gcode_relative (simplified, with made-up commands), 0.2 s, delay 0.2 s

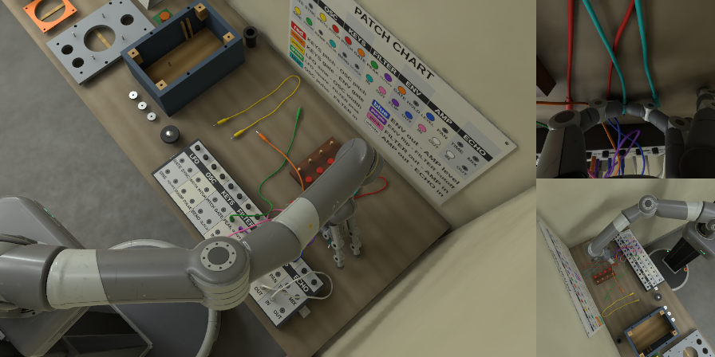R 579 -335 9, -40 -1 -92, -15 -99 8, 3, tips 0 -16 158, 30 117 164, 0 11 160, -30 114 166. Base. Camera 311 -425 1184, 23 22 -95, 66 -75 -2

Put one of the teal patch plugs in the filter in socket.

G91 G1 X0.7 Y-0.5 Z12.1 A0.0 B0.0 C0.0 S0.5
M100 (thumb) 0.0 -4.0 3.3
M100 (index) 0.0 -4.8 2.7
M100 (middle) 0.0 6.4 4.6
M100 (ring) 0.0 -3.6 2.4
